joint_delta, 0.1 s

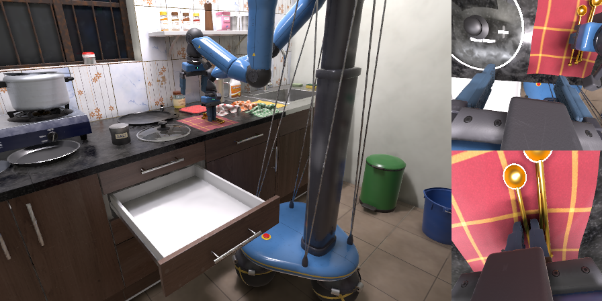R joints -43 35 40 0 -75 43, 474 147 815, 0 0 -100, -1 -100 0, 13. L joints 17 -5 128 5 -111 -22, 407 296 992, 22 -3 -98, -12 -99 0, 94. Torso joints 770. Base. Camera -615 994 1182, 70 -61 -37, -66 -75 -4

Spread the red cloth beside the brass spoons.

R499489532500479501507 B500500500
